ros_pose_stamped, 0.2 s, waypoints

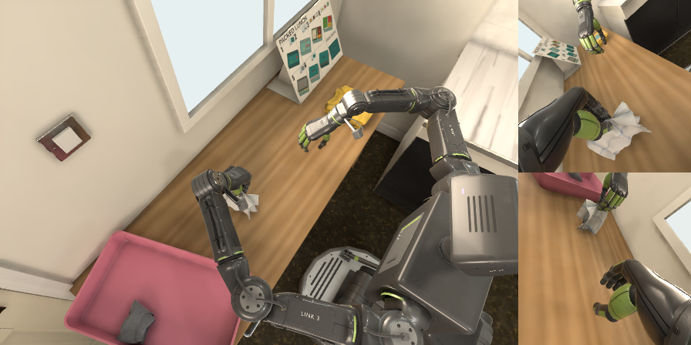R 476 -204 120, 1 0 -100, 67 74 1, 37, tips 15 21 125, 21 72 126, 4 72 126, -12 74 121, -28 75 109. L 567 98 134, -1 0 -100, 1 100 0, 0, tips 14 -37 125, 18 -52 126, 4 -49 126, -13 -47 122, -27 -49 109. Base. Camera 275 387 980, 30 -39 -87, -80 -60 -1
right_pose: {position: {x: 0.4762, y: -0.2042, z: 0.1200}, orientation: {x: 0.358, y: 0.934, z: 0.002, w: 0.004}}
right_gripper: {position: 0.0366}
right_thumb: {thumb_x: 0.0151, thumb_y: 0.0206, thumb_z: 0.1246}
right_index: {index_x: 0.0209, index_y: 0.0722, index_z: 0.1257}
right_middle: {middle_x: 0.0038, middle_y: 0.0722, middle_z: 0.1255}
right_ring: {ring_x: -0.0125, ring_y: 0.0735, ring_z: 0.1215}
right_little: {little_x: -0.0278, little_y: 0.0753, little_z: 0.1095}
left_pose: {position: {x: 0.5675, y: 0.0976, z: 0.1337}, orientation: {x: -0.005, y: -1.000, z: 0.002, w: 0.007}}
left_gripper: {position: 0.0000}
left_thumb: {thumb_x: 0.0141, thumb_y: -0.0374, thumb_z: 0.1248}
left_index: {index_x: 0.0185, index_y: -0.0520, index_z: 0.1256}
left_middle: {middle_x: 0.0044, middle_y: -0.0492, middle_z: 0.1256}
left_ring: {ring_x: -0.0127, ring_y: -0.0473, ring_z: 0.1216}
left_little: {little_x: -0.0274, little_y: -0.0491, little_z: 0.1093}
base: {forward: 0.0000, left: 0.0000, turn_left: 0.000}

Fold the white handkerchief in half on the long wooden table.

right_pose: {position: {x: 0.4634, y: -0.2284, z: 0.1248}, orientation: {x: 0.366, y: 0.930, z: 0.000, w: 0.002}}
right_gripper: {position: 0.0370}
right_thumb: {thumb_x: 0.0147, thumb_y: 0.0210, thumb_z: 0.1247}
right_index: {index_x: 0.0209, index_y: 0.0721, index_z: 0.1257}
right_middle: {middle_x: 0.0038, middle_y: 0.0722, middle_z: 0.1256}
right_ring: {ring_x: -0.0124, ring_y: 0.0736, ring_z: 0.1220}
right_little: {little_x: -0.0272, little_y: 0.0752, little_z: 0.1087}
left_pose: {position: {x: 0.5675, y: 0.0724, z: 0.1201}, orientation: {x: -0.005, y: -1.000, z: -0.014, w: 0.007}}
left_thumb: {thumb_x: 0.0188, thumb_y: -0.0686, thumb_z: 0.1103}
left_index: {index_x: 0.0196, index_y: -0.0350, index_z: 0.1182}
left_middle: {middle_x: 0.0050, middle_y: -0.0404, middle_z: 0.1208}
left_ring: {ring_x: -0.0127, ring_y: -0.0475, ring_z: 0.1216}
left_little: {little_x: -0.0273, little_y: -0.0490, little_z: 0.1093}
base: {forward: -0.0002, left: 0.0002, turn_left: 0.000}
